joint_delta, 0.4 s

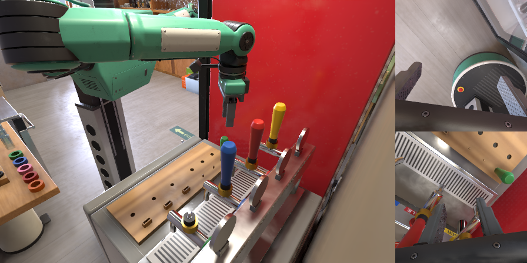R joints 109 32 -106 96 -74 84 28, 603 -136 1127, 0 0 -100, -53 85 0, 43. L joints 40 100 -92 130 -123 46 -109, 245 481 832, 1 -1 -100, 48 -88 1, 110. Torso joints 702. Base. Camera 780 -648 1431, -39 74 -55, 88 47 -1

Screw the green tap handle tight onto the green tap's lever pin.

R450450525518464485087500 L500499500500499500501500 B500500500
